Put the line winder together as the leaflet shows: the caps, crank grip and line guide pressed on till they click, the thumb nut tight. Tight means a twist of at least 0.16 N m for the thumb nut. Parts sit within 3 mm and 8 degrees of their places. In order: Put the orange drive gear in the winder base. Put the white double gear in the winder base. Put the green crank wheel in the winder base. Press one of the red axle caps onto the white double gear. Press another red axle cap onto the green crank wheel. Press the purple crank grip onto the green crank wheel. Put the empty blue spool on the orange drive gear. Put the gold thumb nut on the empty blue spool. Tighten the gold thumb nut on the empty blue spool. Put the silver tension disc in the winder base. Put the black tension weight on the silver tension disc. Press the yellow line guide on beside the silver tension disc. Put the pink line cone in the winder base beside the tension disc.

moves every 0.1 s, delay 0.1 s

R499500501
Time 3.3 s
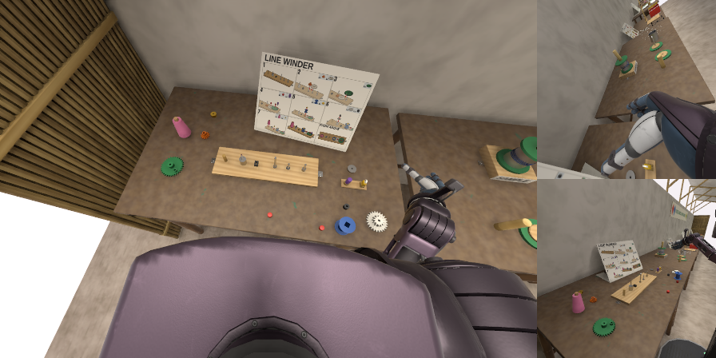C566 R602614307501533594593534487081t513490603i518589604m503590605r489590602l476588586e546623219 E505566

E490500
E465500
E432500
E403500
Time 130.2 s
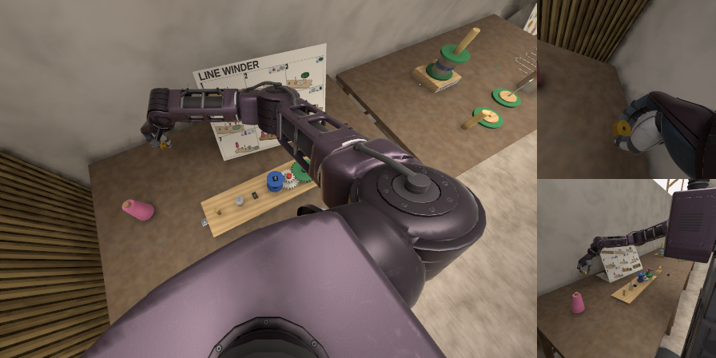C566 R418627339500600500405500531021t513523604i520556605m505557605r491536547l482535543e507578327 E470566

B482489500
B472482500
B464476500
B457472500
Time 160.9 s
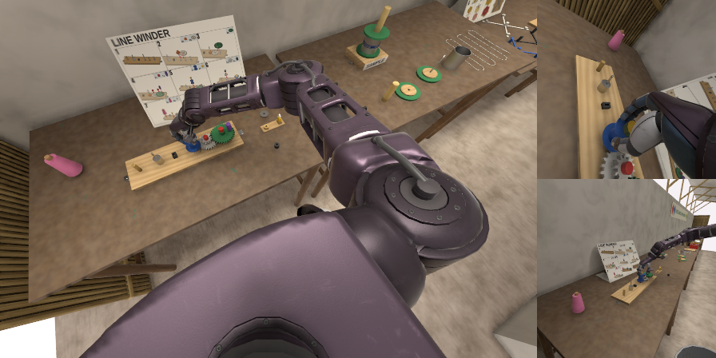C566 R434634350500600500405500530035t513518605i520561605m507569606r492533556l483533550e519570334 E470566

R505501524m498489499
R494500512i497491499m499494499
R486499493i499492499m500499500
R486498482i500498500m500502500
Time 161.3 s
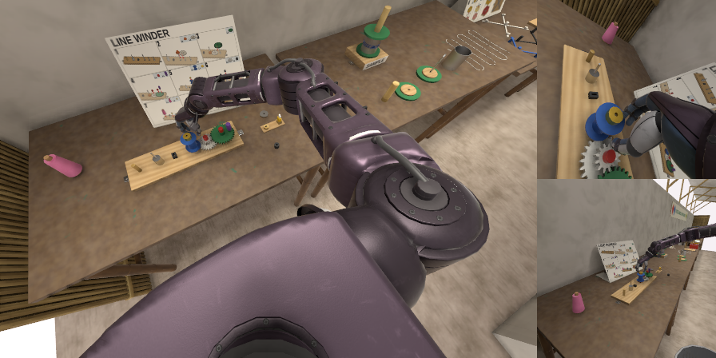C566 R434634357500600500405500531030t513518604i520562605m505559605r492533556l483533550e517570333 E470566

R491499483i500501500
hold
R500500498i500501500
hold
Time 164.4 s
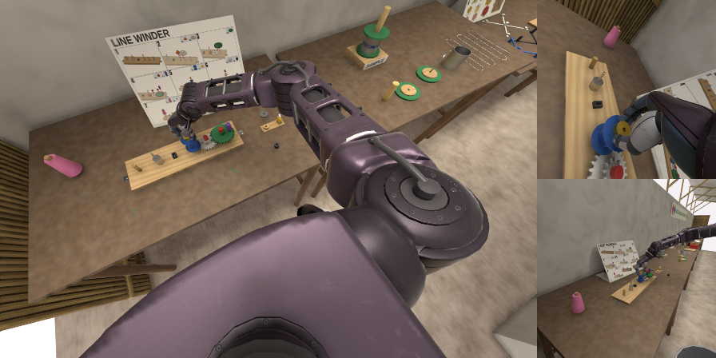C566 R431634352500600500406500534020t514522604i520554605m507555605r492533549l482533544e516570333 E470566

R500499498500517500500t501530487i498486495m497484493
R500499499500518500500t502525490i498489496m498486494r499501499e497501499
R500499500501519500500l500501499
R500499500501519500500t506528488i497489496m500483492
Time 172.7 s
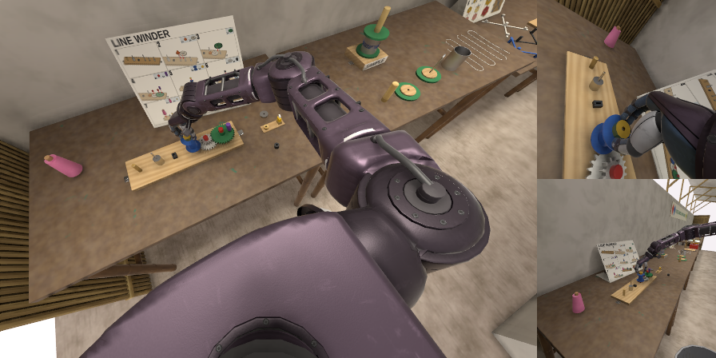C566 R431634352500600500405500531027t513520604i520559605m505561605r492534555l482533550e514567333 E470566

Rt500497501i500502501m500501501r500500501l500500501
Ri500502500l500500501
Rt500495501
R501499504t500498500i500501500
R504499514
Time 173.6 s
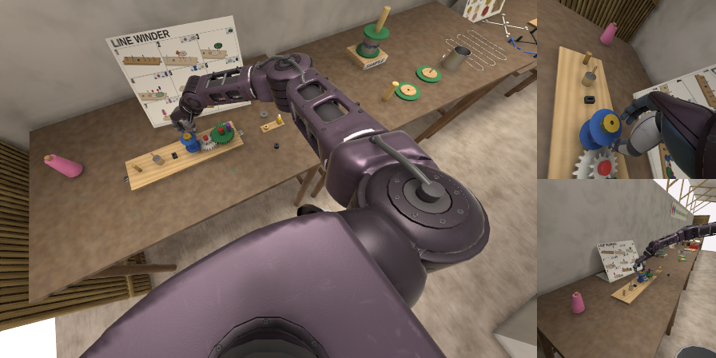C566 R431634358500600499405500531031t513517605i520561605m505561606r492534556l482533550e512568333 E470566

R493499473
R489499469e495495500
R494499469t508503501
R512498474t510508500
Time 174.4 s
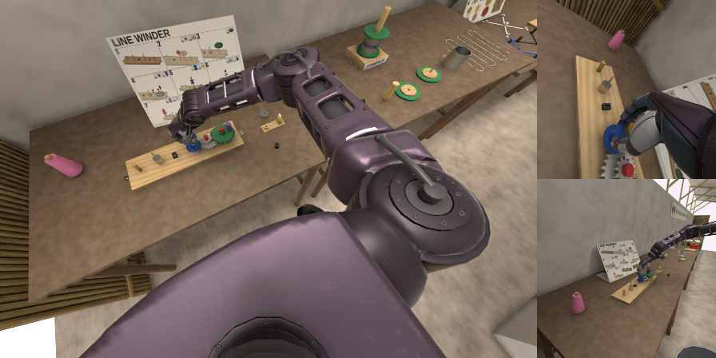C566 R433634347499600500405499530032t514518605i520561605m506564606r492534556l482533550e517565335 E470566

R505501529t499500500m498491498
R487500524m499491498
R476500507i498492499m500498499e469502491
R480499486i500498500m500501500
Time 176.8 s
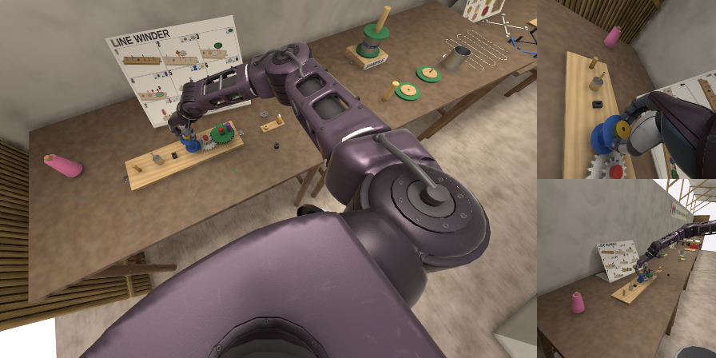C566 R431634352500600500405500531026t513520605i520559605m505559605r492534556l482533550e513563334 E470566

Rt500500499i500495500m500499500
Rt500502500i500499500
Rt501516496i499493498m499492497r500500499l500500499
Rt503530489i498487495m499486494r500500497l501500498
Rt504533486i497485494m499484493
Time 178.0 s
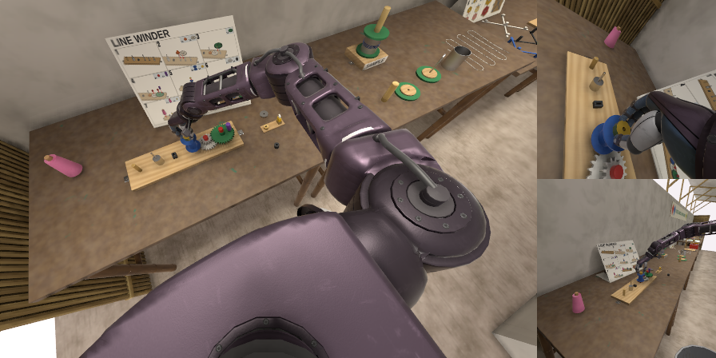C566 R431634352500600500405500531019t513523604i520555605m504555605r492534550l483533546e513564334 E470566

R499500499500510500500r500500498
R499500499500516500500
R500499500500518500500
R500499500500519500500e497501499
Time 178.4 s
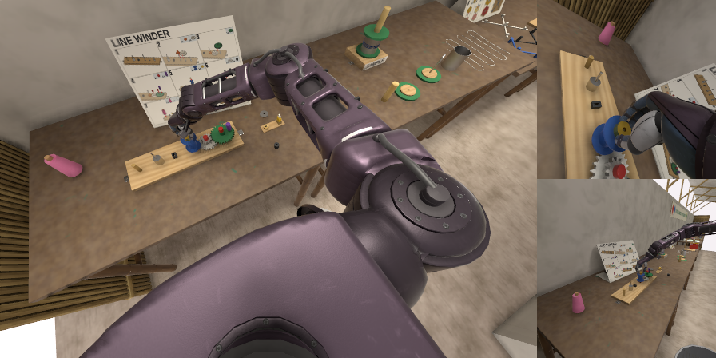C566 R431634352500600500408500540018t510524604i519554605m502555605r492534549l482533544e513564334 E470566

R500499501501519500500m503482491r499501499l500501499
R500499501501517500500
R501499501501513500500
R501499500500509500500t512536482i498483493r500501499l500501500
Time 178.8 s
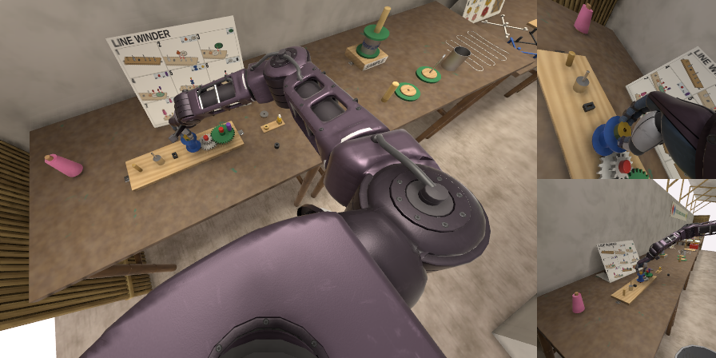C566 R431634352500600500420500560019t506524604i519554605m507556605r491534548l482534543e512565334 E470566

R501499500500507499500
R501499500500507499500t514536482r500501500
R500499500500507500500
R501499500500509500500t515536481m496480490r500501500l500501499
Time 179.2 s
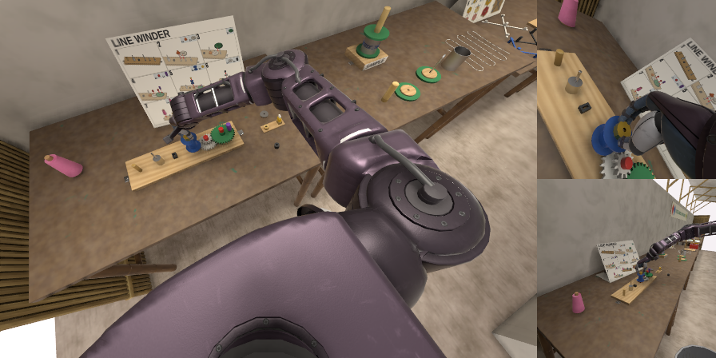C566 R431634352500600500428500569018t506524604i521553605m508556605r491535547l482535543e511566333 E470566

R501499500500513500500
R501499500500517499500t517536481
R501499500500519499500
R500499499500517500500t519536481i496482493e489500496
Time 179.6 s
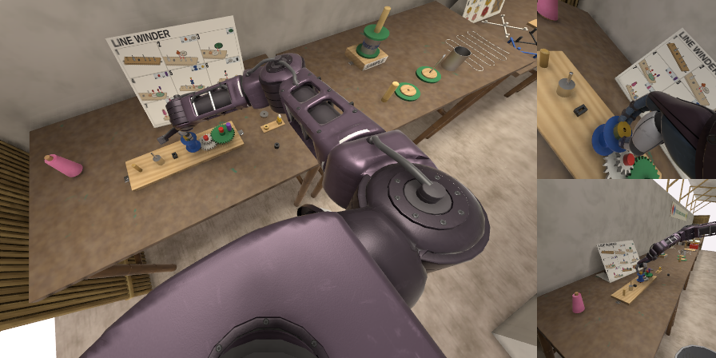C566 R431634352500600500438500578018t505524603i521553605m508556605r492536547l481535542e510567332 E470566

R499499498500513500500
R499499498501509500500t520536481i496481492
R499499497500507500500
R497499496500506500500t519536480i497480491m497484492
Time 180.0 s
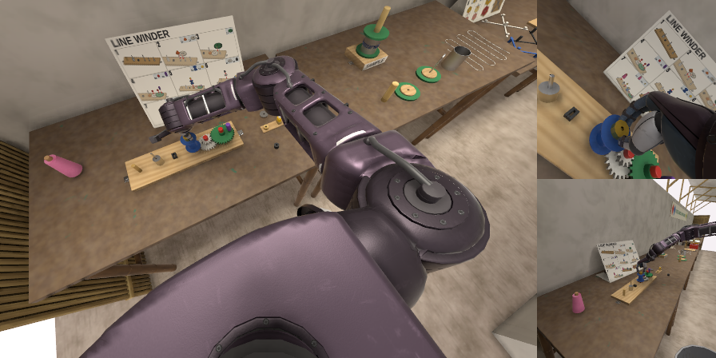C566 R431634353500600500453500588016t507525604i520555605m507553604r492536547l481535542e507567331 E470566

R496499495500506500500
R495499495500508500500i498479491m499489495
R495499495499513500500i498477490m501495498
R492498495499512500500i497476490m501505503
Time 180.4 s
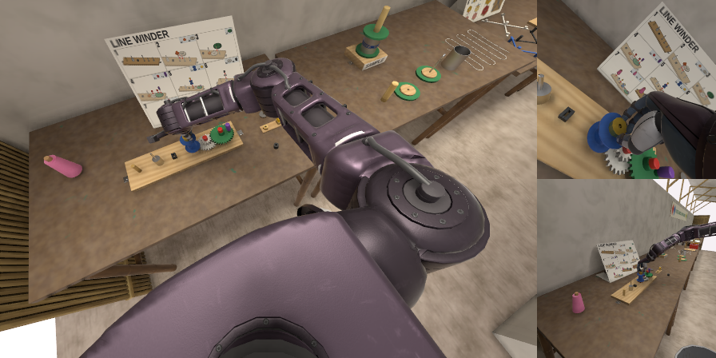C566 R432635353500600501461499592009t510527603i519556605m503542599r492536547l481535542e505568330 E470566

R491499494500507501500t506531484i494481493m500499500
Rm500497498
Ri491483494m500494496
Rt513526486i495480492m500493495
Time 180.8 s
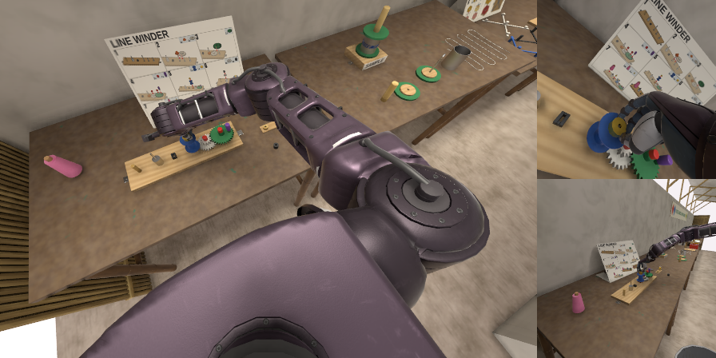C566 R432635353500600501473499596006t505531601i522556605m504544601r492536547l481535542e502569329 E470566

R498500499500500500500t512530485i496477492m500491496
Rt512522489
hold
Ri500481492m503488494
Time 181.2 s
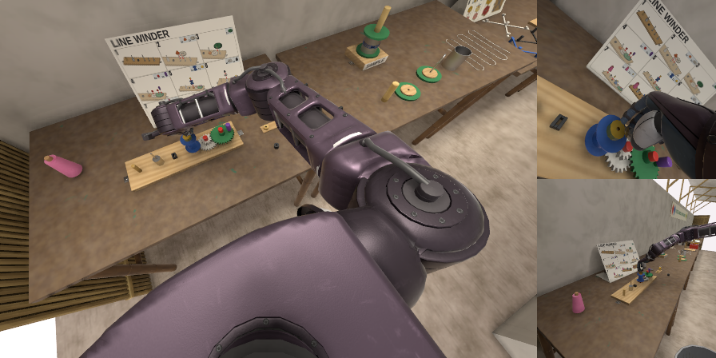C566 R432634354500600501474499597000t505542598i516550605m501546602r492536547l481535542e503569329 E470566

Rt511519489
Ri500481492m503486493
Rt509518489m500484492
hold
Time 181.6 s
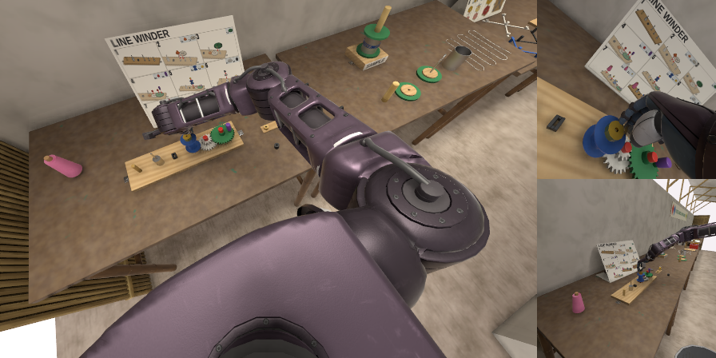C566 R433634354500600502474498597000t508545598i518548605m504549604r492536547l481535542e504569328 E470566

R498501491t508515491m501484492l500500501
R495500490499498500500t507503498i501490496m500493496r500500501l501498502
R493500488498497500500t505482505i502505500m500506500r500498506l501498505
R493499488t503470506i502514501m501514502r500498507
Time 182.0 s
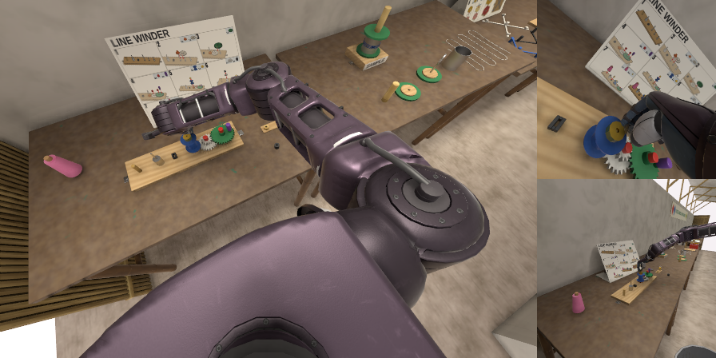C566 R432634354500600502474498597000t507545598i517548605m503549605r492536547l481535543e504569328 E470566

Rt503467506i502515500m500513501l500499503
Rt506462507i502512500m501509501r500500504
Rt509464506i501504500r500500502l500500501
Rt512477502l500500501
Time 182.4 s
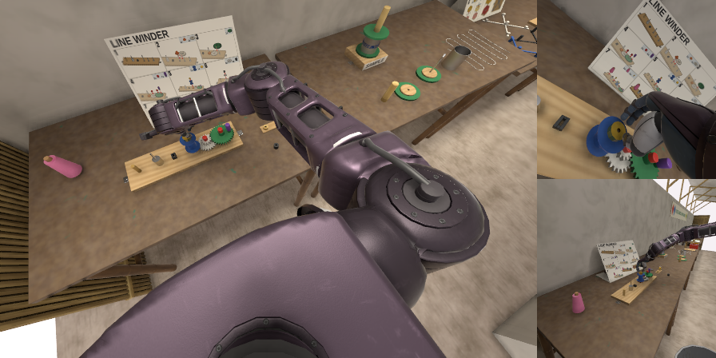C566 R430633352500600500472500596026t506523602i520562605m504562606r492534554l482533548e502568328 E470566

Rt503501501i500499500m501499499l500500501
Rt499510500i500499500l500500501
Rt497512500l500500501
Rt498507500
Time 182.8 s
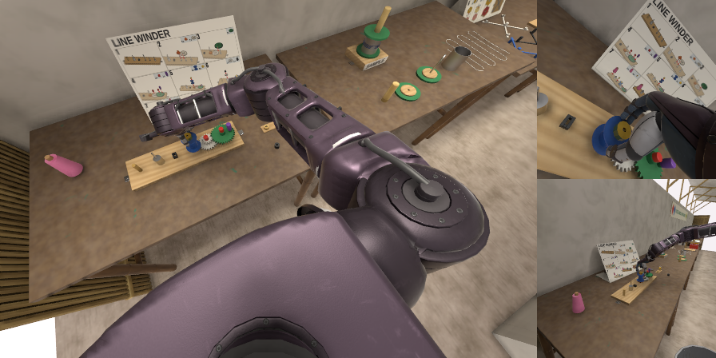C566 R431634352500600500472500596039t514511604i520563605m506562605r492534556l482533549e503569328 E470566

Rl501500501
Rt500502500
hold
R500500499
R501500499
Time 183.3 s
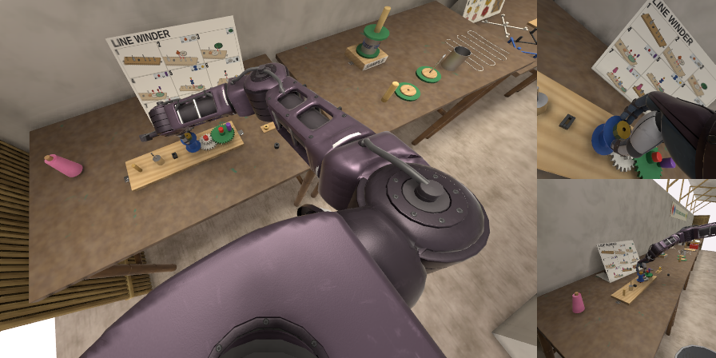C566 R431634352500600500472500596033t513516604i520562605m506562605r492534556l482533550e503569329 E470566

hold
hold
hold
R500499499500497500500
R500499499500494500500
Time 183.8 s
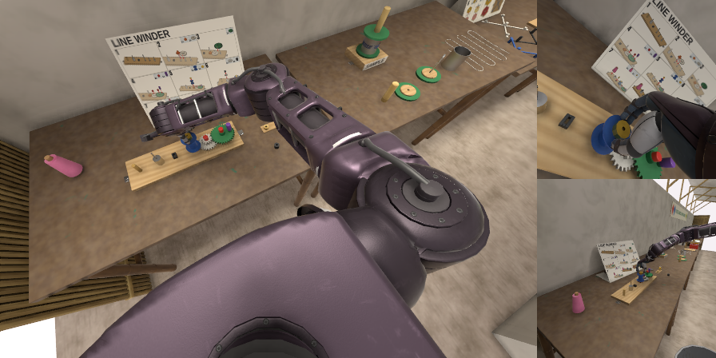C566 R431634352500600500472500596033t513516604i520562605m506562605r492534556l482533550e503569329 E470566

R500499499501489500500
R500499499501486500500
R500499499500483500500
R500500499500481500500
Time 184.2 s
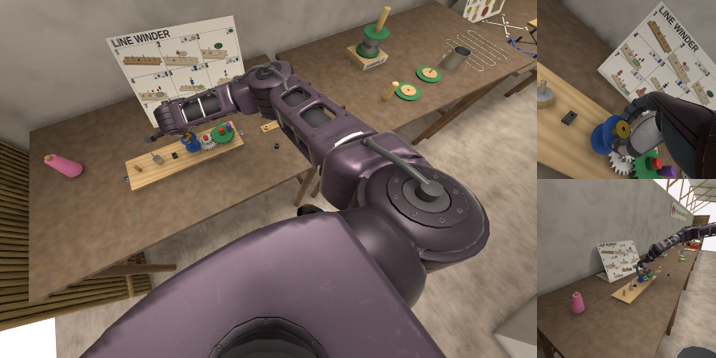C566 R431634352500600500460500592033t513516604i520562605m506562605r492534556l482533550e505569330 E470566

R500500499500480500500
R500500499500479500500e511492506
R500499499500479500500
R500499499500479500500
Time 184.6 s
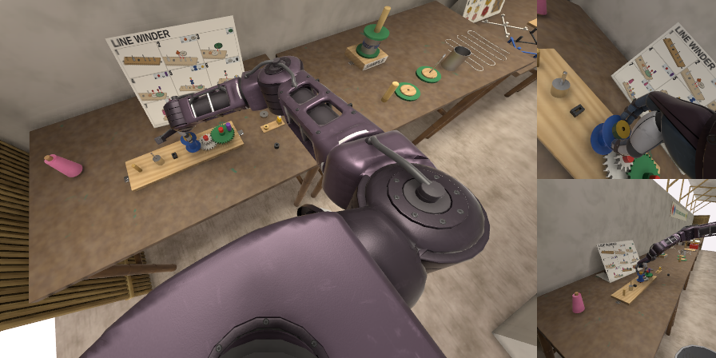C566 R431634352500600500438500578033t513516604i520562605m506562605r492534556l482533550e510567332 E470566

R500499498500480500500
R500499499500481500500
R500499499500482500500
R499499499500484500500
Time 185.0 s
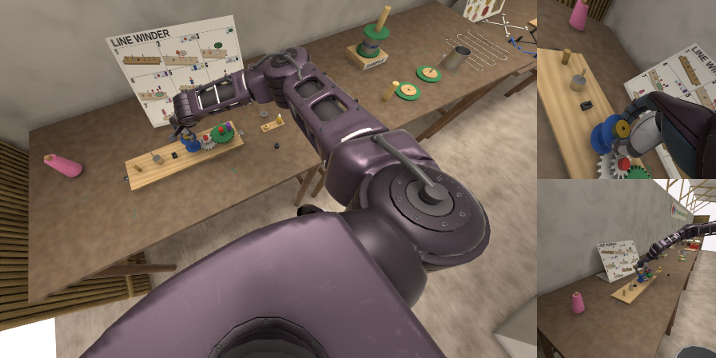C566 R431634352500600500419500559033t513516604i520562605m506562605r492534556l482533550e513565333 E470566

R500499499500486500500
R500499498500488500500
R500500498500489500500
R500500499500491500500
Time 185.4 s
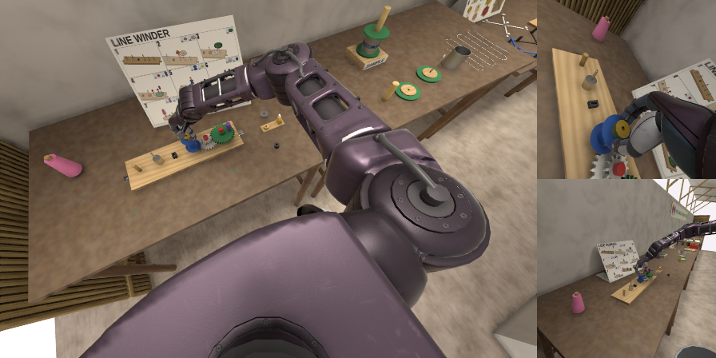C566 R431634352500600501409500541033t513516604i520562605m506562605r492534556l482533550e513563334 E470566

R500499499500493500500
R500499499500495500500
hold
R499499498
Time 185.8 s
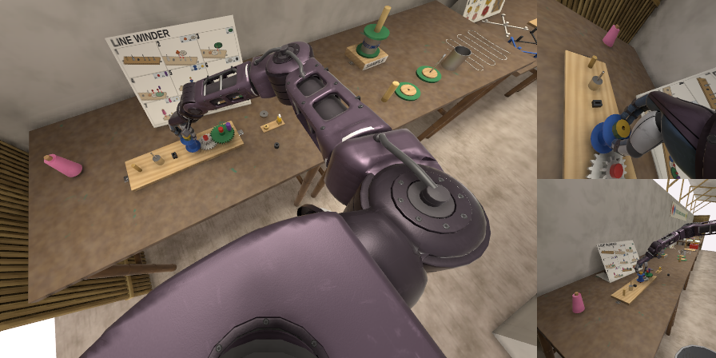C566 R431634353500600500405500531033t513516604i520562605m506562605r492534556l482533550e514563334 E470566

R499499498
hold
hold
Rt500503500i500499500m500499500
R500499498t501509498i500496499m500496499r500500498l500500499
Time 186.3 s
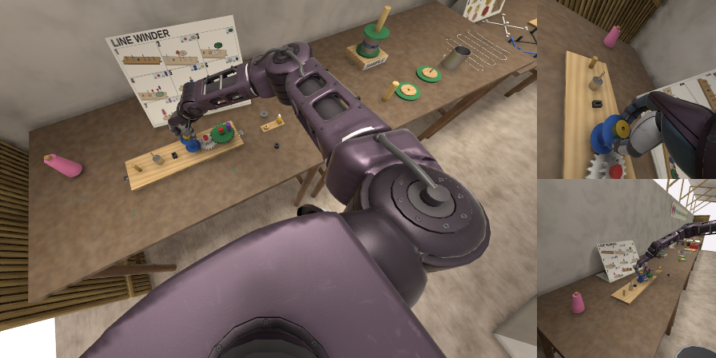C566 R431634352500600500405500531033t513516604i520562605m506562605r492534556l482533550e513563334 E470566

Rt500504500i500498500m500498500r500500499l500499500
Rt500498500i500500501m500500501r500500501l500500501
Ri500501501m500502501r500500501l500500501
R499499499
hold
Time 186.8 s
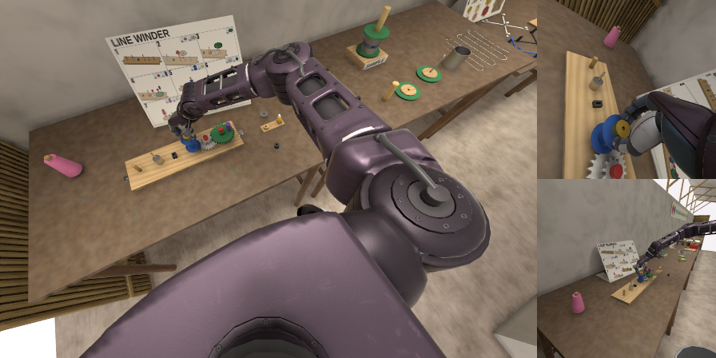C566 R431634352500600500405500531030t513518604i520561606m506561606r492534556l482533550e514563334 E470566

R501499505
R505500515e500499500
R502500519e494501499
R492500515
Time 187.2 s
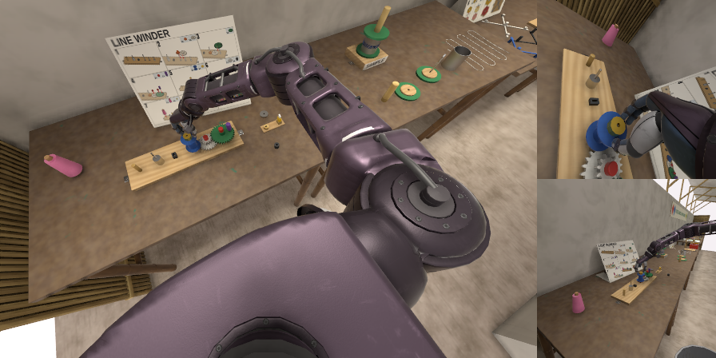C566 R432634357500600500405500531031t513517604i520561606m506561606r492534556l482533550e513563334 E470566

R486500501500499500500
R489499483
R493499472500500500500
R489499469
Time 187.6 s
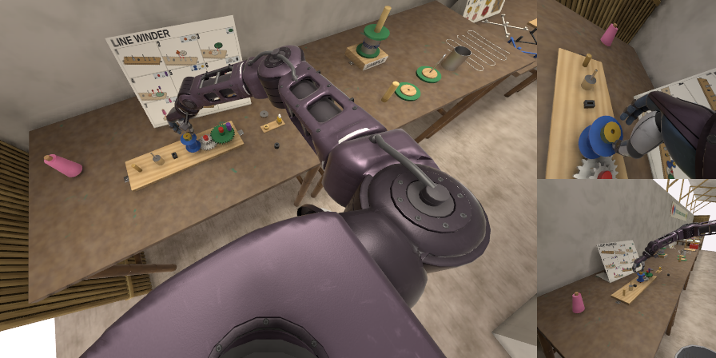C566 R429634355500600500405500531033t509516604i520561606m506561606r492534556l482533550e510564332 E470566

R494499471t507503501
R512499476t507508501
R525500492t503505500e525492509
R522500510t500501500
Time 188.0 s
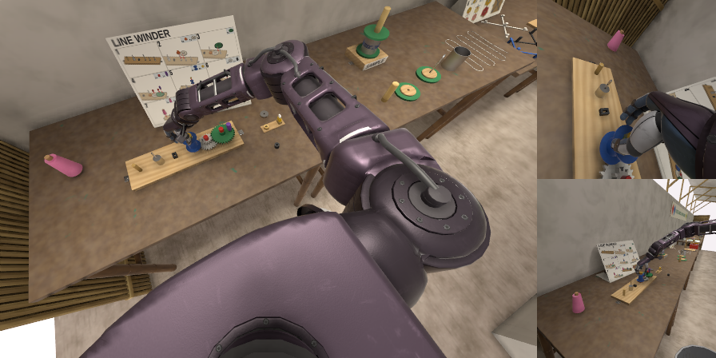C566 R430634347500600500405500531031t514518605i520561606m506561606r492534556l482533550e512562334 E470566

R513499524
R513500531m498496499
R505501530t499499500m498491498
R488501526i498495499m498491498
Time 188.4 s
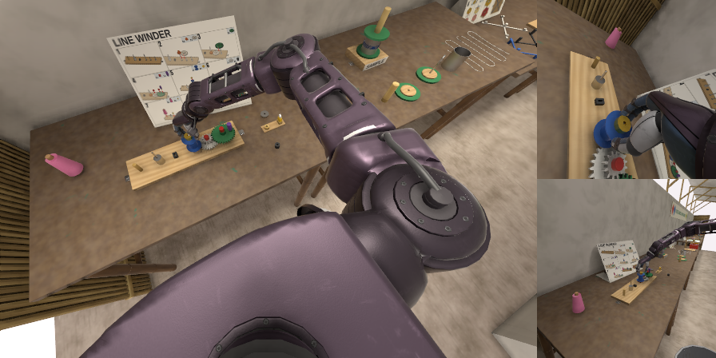C566 R436634356500600500405500531034t513518605i521567606m505562605r492534556l482533550e517561335 E470566

R476499507i498492499m500498500
R480499485i499498499
R487499472m500502500e492490499
R488499470i500501500m500501500
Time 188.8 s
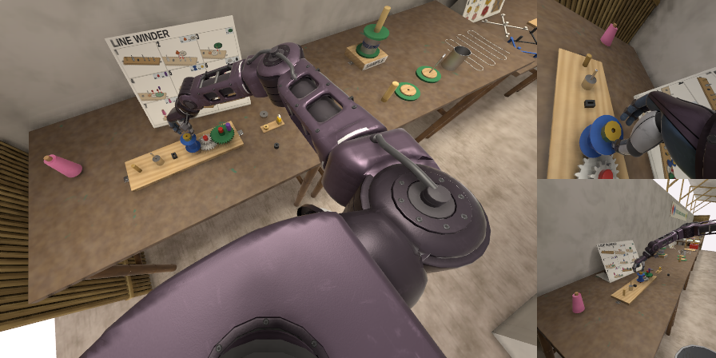C566 R429634355500600500405500531031t509516604i519560605m505560605r492534556l482533550e510563333 E470566

R495499471t507503500
R513499476t509508500
R525500491t503504499
R521500511t500501500
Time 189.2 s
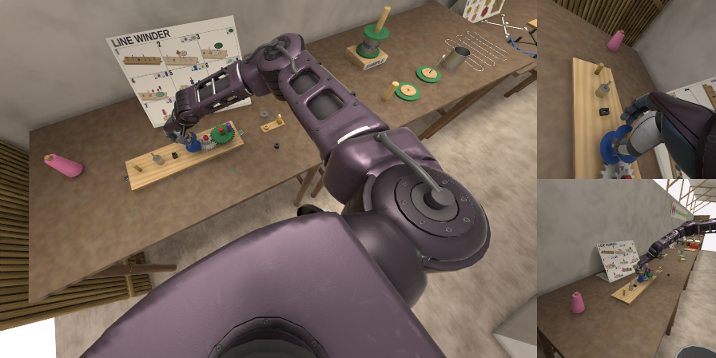C566 R431634346500600500405500531031t513518604i519561605m505561605r492534556l482533550e511560334 E470566

R512499524
R513500531e503496502
R510500527m498491498
R499500520m499490498
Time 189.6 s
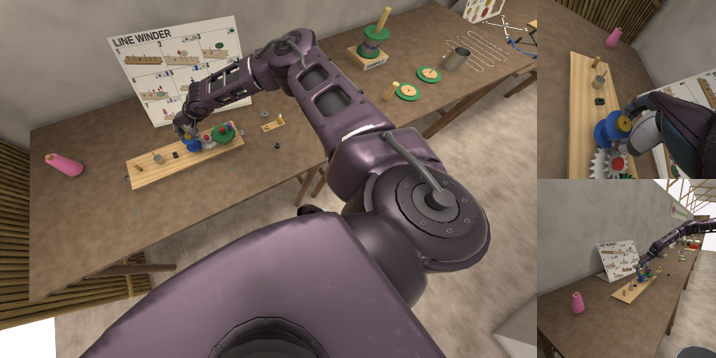C566 R435634354500600500405500530036t513518604i522569606m506565606r492534556l482533550e516559336 E470566

R489500503i498490499m500497499
R485499486i500496500m500501500
R489499481i500499500
R494499486i500501500
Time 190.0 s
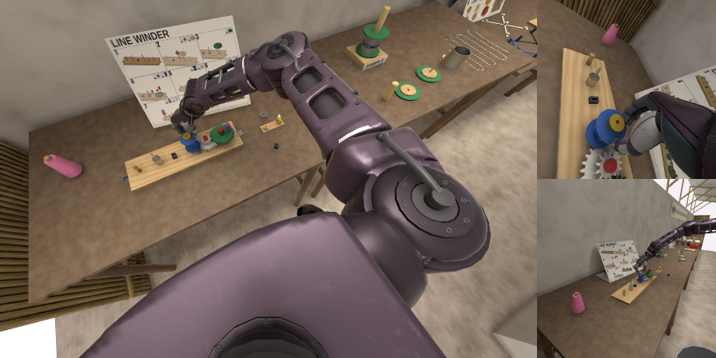C566 R432634354500600500405500531029t513518605i520560605m505560605r492534556l482533550e512559334 E470566

Ri500501500
hold
hold
Rt500505500i500495500m500496500
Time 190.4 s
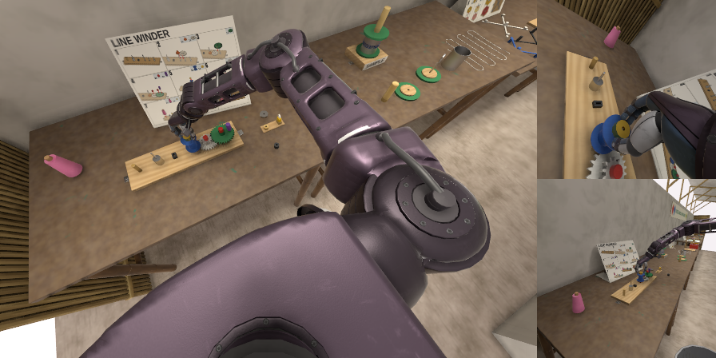C566 R431634352500600500405500531030t513518605i520561605m505561605r492534556l482533550e511559334 E470566

hold
Rt500505500i500495500m500496500
Rt500499500m500496500
Rt500508498i500496499m500497499
Rt502522493i499490497m499491497r500500498l500500498
Rt504535484i498483494m499486493
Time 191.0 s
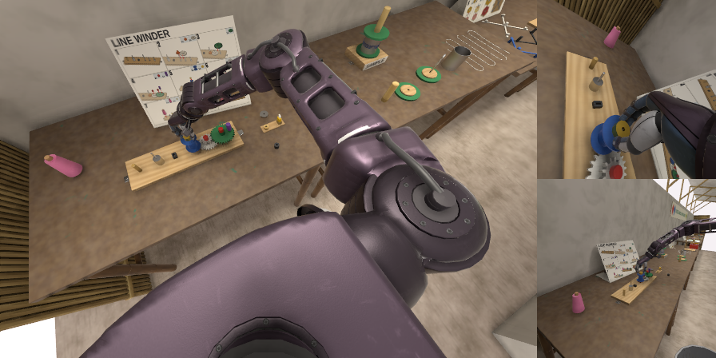C566 R431634352500600500405500531022t513521604i520556605m505557605r492534556l482533550e511559334 E470566

Rt504536482i497482493m499484492r500500497l501500498
Ri497481493m500483493l501501498
Rr500500498
Rr500500498l500500498
Rm500483492r500500498l500500498
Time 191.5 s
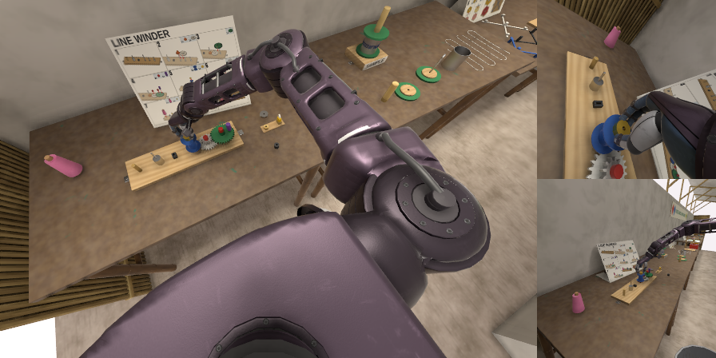C566 R431634352500600500405500531019t513524604i520556605m505556605r492534552l483534547e511559334 E470566

hold
Rm499483492r500500498l500500498
R499499498500503500500
R499499498500510500500
R499499499500516499500t504535483r500501498l500501499
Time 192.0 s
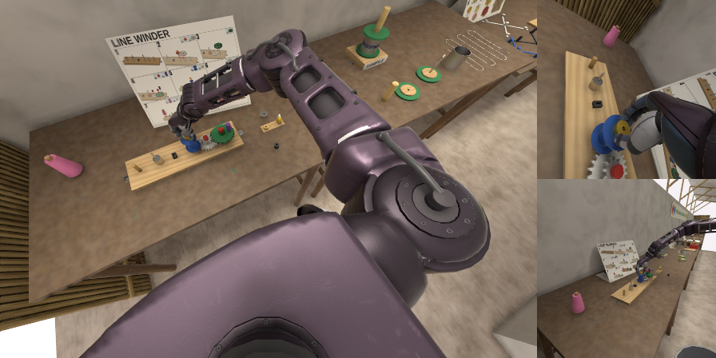C566 R431634352500600500406500533019t513524604i520555605m505556605r492534549l482533544e511559334 E470566

R499499499500518499500e496500499
R500499500500518500500
R500499500501519500500
R500499500501519500500t510535482r499501499l500501499
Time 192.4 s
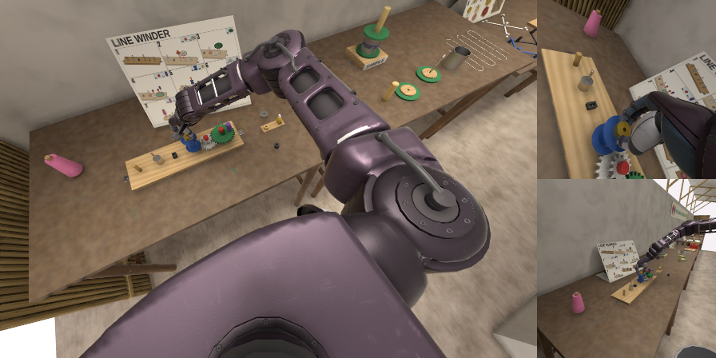C566 R431634352500600499416500554019t508524604i520554605m505556605r492535548l482534544e510559334 E470566

R500499501501519500500
R501499501500519500500t513535482e493502497
R501499501500519500500
R501499501500517500500t517535482m499481491r500501500
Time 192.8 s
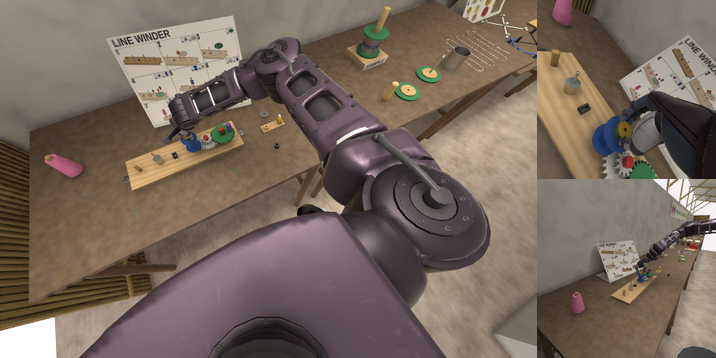C566 R431635352500600500431500572017t504525603i521553605m506557605r491535547l482535543e509561333 E470566

R502499501501513499500
R501499499500495500500t520535482
hold
R501499499t521536481m496480490
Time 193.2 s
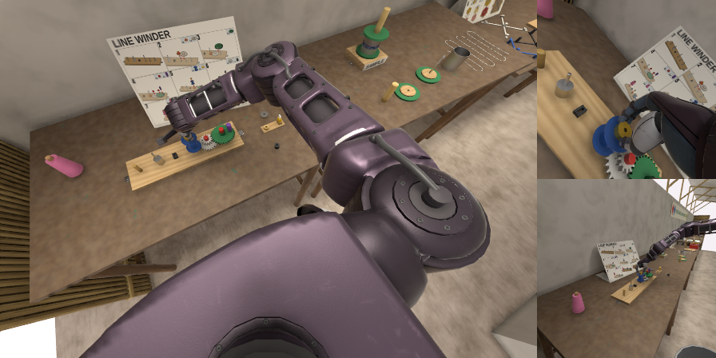C566 R431635352499600500434499575018t505524603i521552605m508557605r491536547l482535543e508562333 E470566

hold
hold
R500499499500505500500t520536480i496483493
R500499499500509500500
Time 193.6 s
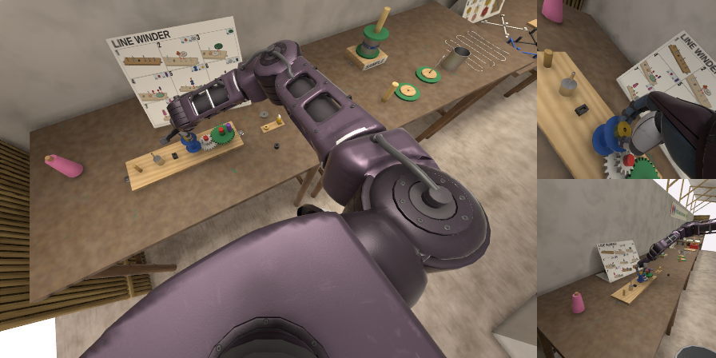C566 R431635352499600500433500575018t506524603i521553605m508557605r491536547l482535543e508562333 E470566

R500499499500509500500
hold
hold
Ri495483492m496479489
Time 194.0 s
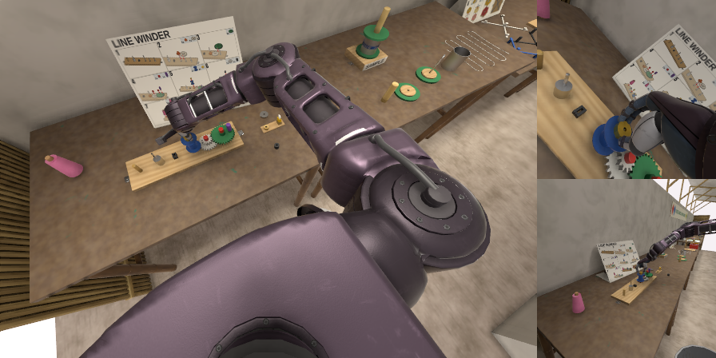C566 R431635352499600500439500580018t505524603i522552605m509557605r491536547l482535543e507563332 E470566

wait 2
Rm495478488
R499499498
hold
Rm499480490
R504499499500501499500t494513493i498490496m501485494
